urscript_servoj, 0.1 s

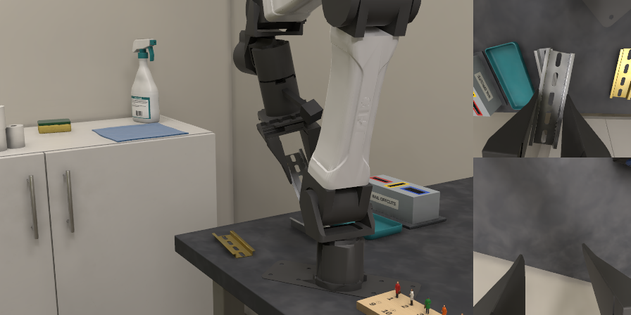R joints 11 3 100 76 90 14, 300 -242 125, 0 1 -100, 5 100 1, 75. L joints -48 -15 122 73 77 -16, 189 403 106, 18 -14 -97, -52 83 -22, 34. Camera -689 77 344, 87 43 -22, 44 -90 -1
servoj([0.1904, 0.0598, 1.7495, 1.3283, 1.5665, 0.2379]) # right
rq_move(0) # right
servoj([-0.8433, -0.2697, 2.1219, 1.2763, 1.3394, -0.2755]) # left
rq_move(140) # left

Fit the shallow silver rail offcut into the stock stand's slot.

servoj([-0.7791, -0.3056, 2.1038, 1.2386, 1.2768, -0.2958]) # left
rq_move(155) # left
